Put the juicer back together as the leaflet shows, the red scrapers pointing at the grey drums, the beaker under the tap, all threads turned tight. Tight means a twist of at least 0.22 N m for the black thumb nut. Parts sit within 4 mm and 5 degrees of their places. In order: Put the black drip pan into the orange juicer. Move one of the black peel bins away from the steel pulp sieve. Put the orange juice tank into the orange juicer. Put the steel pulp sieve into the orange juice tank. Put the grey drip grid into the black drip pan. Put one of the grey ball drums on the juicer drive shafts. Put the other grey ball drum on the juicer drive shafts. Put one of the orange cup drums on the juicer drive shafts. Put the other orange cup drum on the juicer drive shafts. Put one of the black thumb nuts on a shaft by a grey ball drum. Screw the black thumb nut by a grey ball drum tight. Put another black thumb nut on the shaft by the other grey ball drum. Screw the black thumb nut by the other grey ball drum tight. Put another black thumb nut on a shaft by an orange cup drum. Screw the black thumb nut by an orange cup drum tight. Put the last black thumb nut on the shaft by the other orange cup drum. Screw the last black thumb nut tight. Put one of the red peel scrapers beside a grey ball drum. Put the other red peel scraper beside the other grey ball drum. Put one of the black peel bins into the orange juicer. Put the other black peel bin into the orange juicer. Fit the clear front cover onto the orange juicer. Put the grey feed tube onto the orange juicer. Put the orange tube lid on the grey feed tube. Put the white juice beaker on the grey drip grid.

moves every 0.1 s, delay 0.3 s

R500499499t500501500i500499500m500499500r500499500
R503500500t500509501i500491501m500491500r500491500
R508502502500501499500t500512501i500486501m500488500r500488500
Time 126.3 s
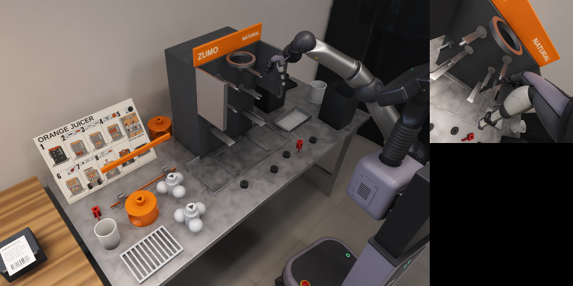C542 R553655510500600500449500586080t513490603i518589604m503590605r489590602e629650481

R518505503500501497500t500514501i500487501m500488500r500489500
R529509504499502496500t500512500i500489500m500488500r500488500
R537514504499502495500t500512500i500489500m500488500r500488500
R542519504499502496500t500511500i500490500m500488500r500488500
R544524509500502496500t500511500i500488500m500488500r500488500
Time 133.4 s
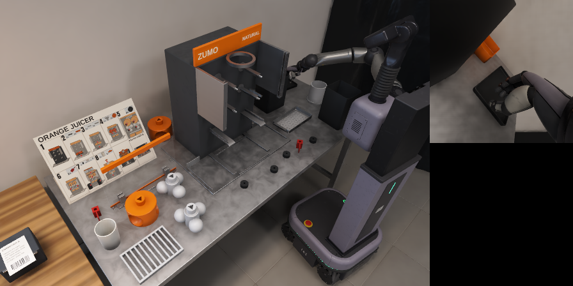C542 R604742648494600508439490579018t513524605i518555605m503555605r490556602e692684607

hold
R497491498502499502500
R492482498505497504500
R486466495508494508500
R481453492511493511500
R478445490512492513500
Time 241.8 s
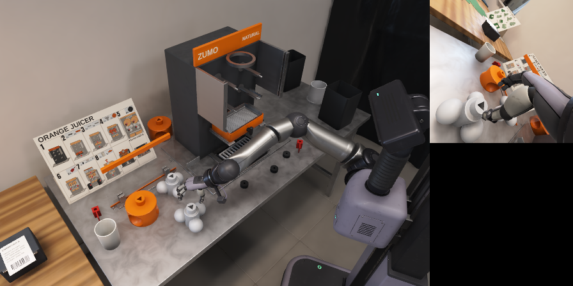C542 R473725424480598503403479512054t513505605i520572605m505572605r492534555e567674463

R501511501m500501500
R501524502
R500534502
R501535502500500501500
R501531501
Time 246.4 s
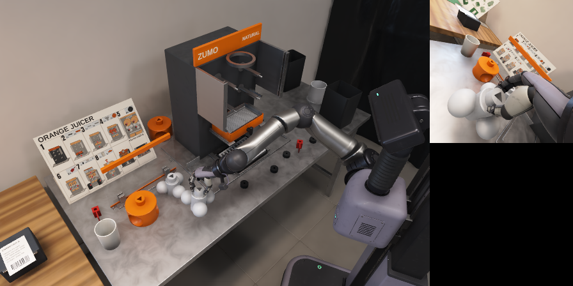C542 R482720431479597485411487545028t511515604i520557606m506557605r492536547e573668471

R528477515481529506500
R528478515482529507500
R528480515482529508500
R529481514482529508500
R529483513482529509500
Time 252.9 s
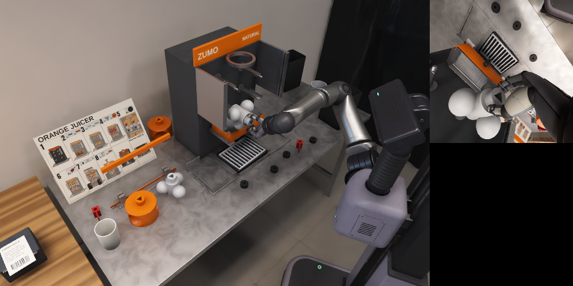C542 R530690488440507579505600495028t512515604i520556606m505556605r492537547e611664497

hold
hold
R500498500i498483494m500487496
R497498503
R492498509
R484499517
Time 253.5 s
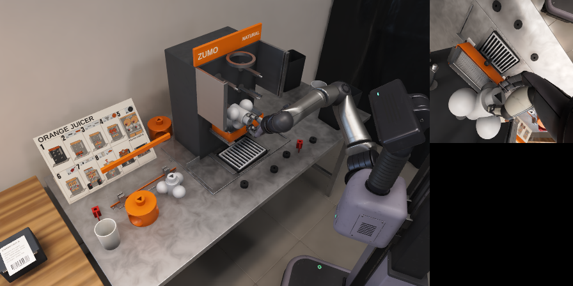C542 R529690489440507579505600495028t512515604i520556606m505556605r492537547e611665497

R476499525
R472499531
R471499533
R475498528
R480498521
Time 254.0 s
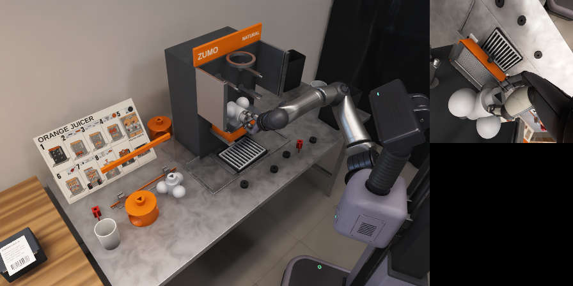C542 R525690494440507579505600495028t512515604i521556606m505556605r492537547e610666497

R487498513
R493498508
hold
hold
R499499500
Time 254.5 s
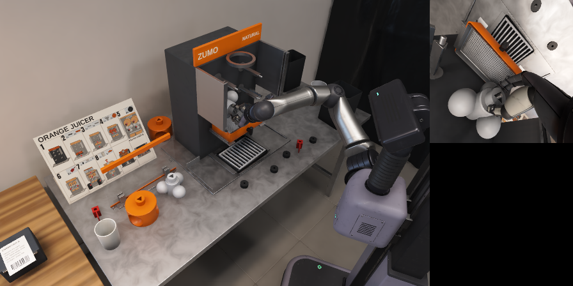C542 R515690505440507579505600495028t512515604i521556606m505556605r492537547e606667496

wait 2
Rt502523494i498487495m499490496
Rt501508499i499496499m500496499
Rt500499500i500501500m500501500
Rt500498500i500502500m500502500
Rt500497500i500503500m500503500
Rt500496500i500503500m500504500
Rt500492500i500513500m500512500r500498503
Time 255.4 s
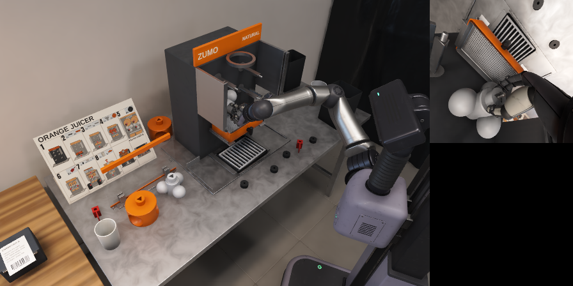C542 R514690506439507579505600496030t512514605i521557606m505557605r492537547e605667496

Rt501496500i499510500r500498505
Rt501499500m500506500r500498506
Rr500499505
R501500498
R503500496t500501500i500499500r500500502
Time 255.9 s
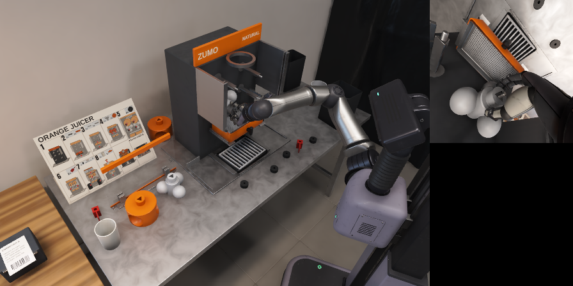C542 R514690507440506579505600496049t512507605i521569606m505569606r492535550e605667496

R506499492
R514499484
R521499476
R524500472502495497500
R524502473505489493500t500496500i500504500m500504500
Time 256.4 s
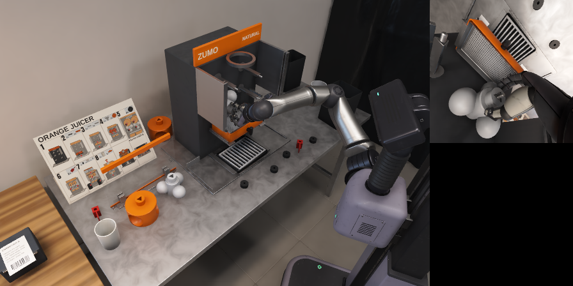C542 R515690506440506579505600496048t513509605i520570606m505570606r492534555e606667496

R518506478509483489500
R511509483512478485500
R504512486513476483500
R499514486514475481500
R496515487514475480500
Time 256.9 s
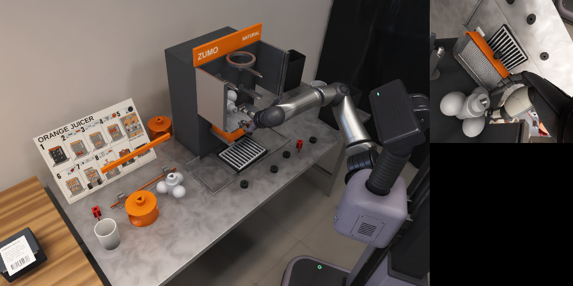C542 R523691496432506573511599501053t512506605i520572606m505573606r492534555e611666498

R493516487513476480500
R490517488513476479500
R488518488513476478500e490502498
R487518488513477477500
R486519488512477477500
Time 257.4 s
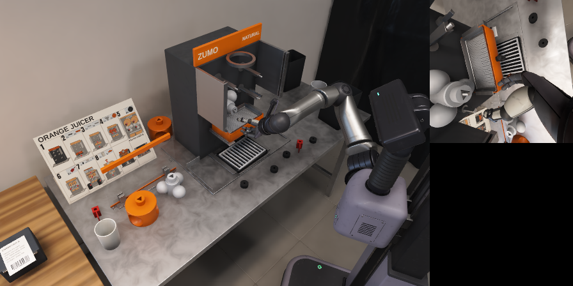C542 R522697490414515549531591527056t512505605i520573606m505574606r492534555e613667499

R484518489512478477500
R483518489512478477500
R483517489512478476500
R483517489511479475500
R483516490511479475500
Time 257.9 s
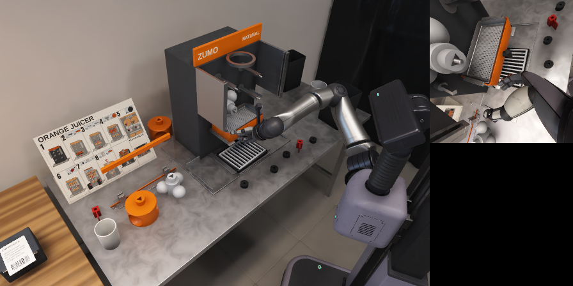C542 R517705485410537524544572554056t512505605i520573606m505574606r492534555e608667497

R482516490511479475500
R482515490510479474500
R482514490510479474500
R481513491509480474500
R481512492509480474500
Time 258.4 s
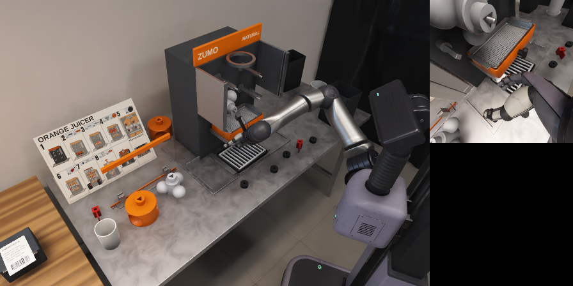C542 R510713481424564507545545577056t512505605i520573606m505574606r492534555e598665491

R480512493508480473500
R480511494508480473500
R479510495507481473500
R479510496507482473500
R478509498506483474500
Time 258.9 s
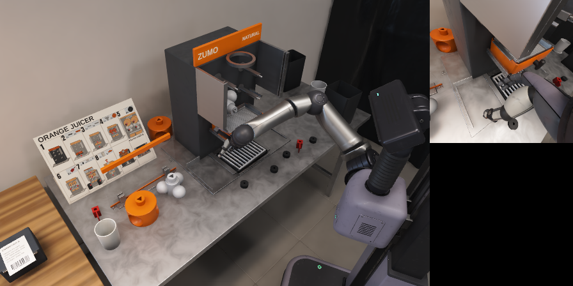C542 R503720478452588499533520592056t512505605i520573606m505574606r492534555e585666483

R478508499505484476500
R483506500503488481500
R488504500502492487500
hold
hold
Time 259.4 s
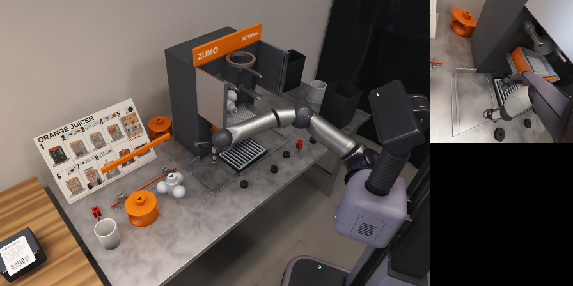C542 R495724477488599499513502599056t512505605i520573606m505574606r492534555e571672470

hold
R500499499500499500500
hold
hold
hold
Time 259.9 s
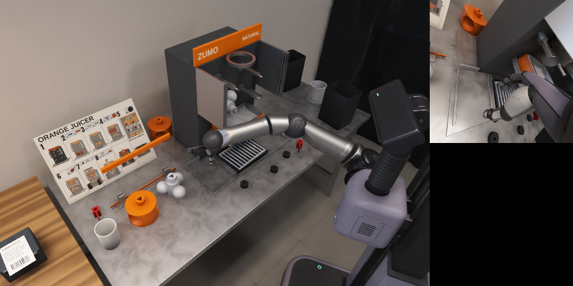C542 R492726477500600500506500600056t512505605i520573606m505574606r492534555e566676465

B501502499
B504509495
B508519490
B513530485
B517539480
B521546476
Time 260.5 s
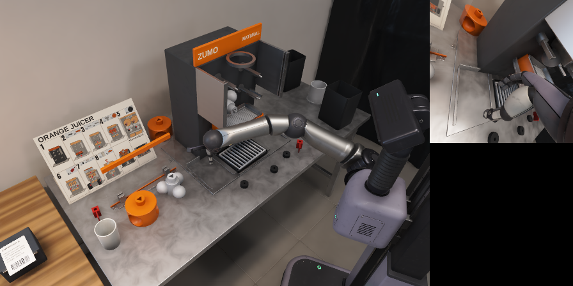C542 R492725477500600500506500600056t512505605i520573606m505574606r492534555e566676464

B524552473
B527557470
B528560468
B528561468
B528560469
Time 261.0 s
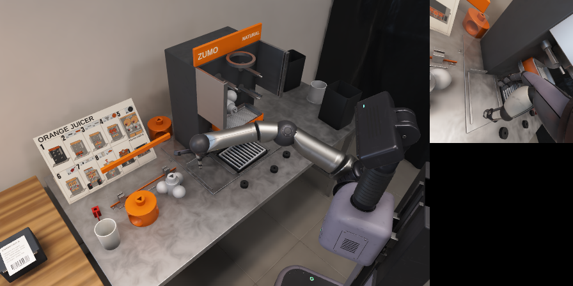C542 R481725471500600500513500599056t512505605i520573606m505574606r492534555e554676453

B527558470
B525554471
B522548474
B518541479
B514533483
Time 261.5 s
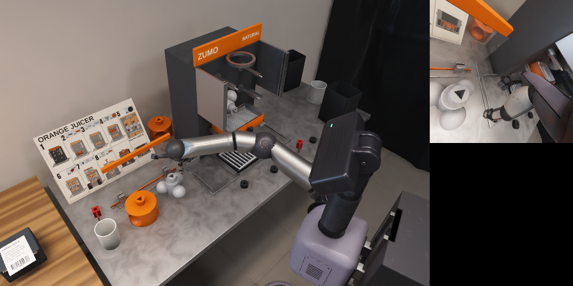C542 R464726465500600500525500597056t512505605i520573606m505574606r492534555e534676438

B510523488
B506512493
hold
hold
hold
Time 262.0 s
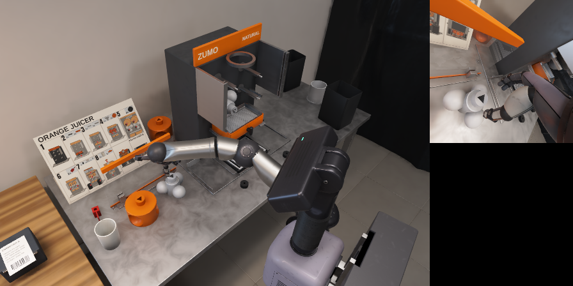C542 R452726462500600500532500595056t512505605i520573606m505574606r492534555e521676430

hold
hold
R499506500
R499513500
R498526501
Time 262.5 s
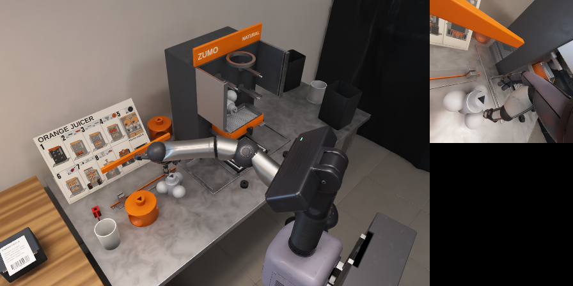C542 R452726462500600500533500595056t512505605i520573606m505574606r492534555e520676430

R498535501
R498536501
R499531500
R500521499
R501513499
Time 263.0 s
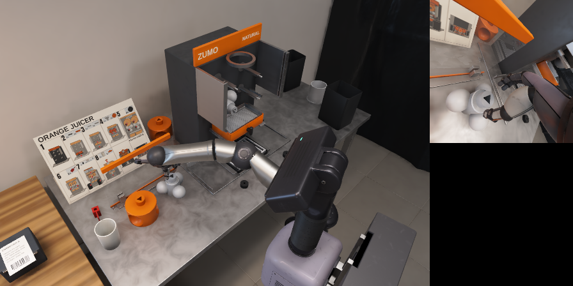C542 R452733463500600500532500595056t512505605i520573606m505574606r492534555e519680430

R501507499
hold
hold
R500499499t500504500i500498500m500496500
Rt500505500i500497500m500495500
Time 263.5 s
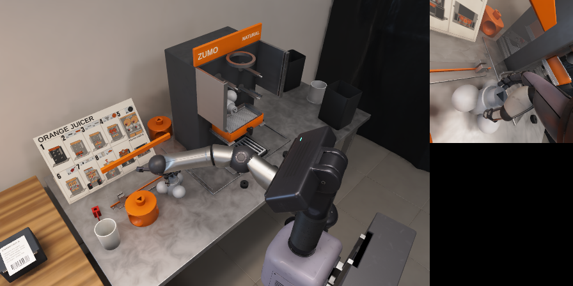C542 R451742463500600500533500595056t512505605i520573606m505574606r492534555e518684431

Rt500505500m500495500
Rt500504500i500496500m500495500
Rt500504500m500495500
Rt500504500i500496500m500495500
Rt500504500i500495500m500500499
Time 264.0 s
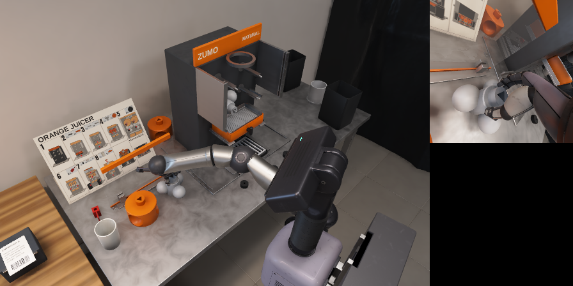C542 R451742463500600500533500595047t513510605i520571606m505569606r492534555e518684431

Rt500504500i500494500
Rt500499500i500494500
Ri500493499
Rt501510499i499494499m500495500r500500499
Rt502522495i498490497m500490498r500500497
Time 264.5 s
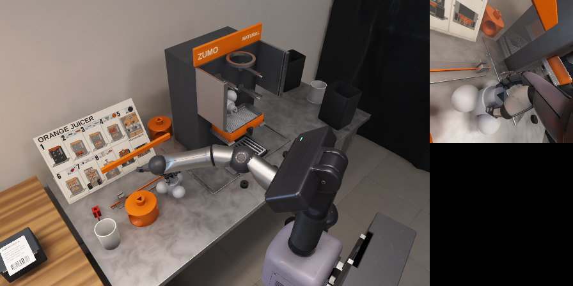C542 R451742463500600500532500595040t513513605i520564606m505568605r492534555e518684431

R500499499t503531491i498485496m500487497
R500494499i498485496
R500487499r500500498
R500475499r500500498
R501465499r500500498
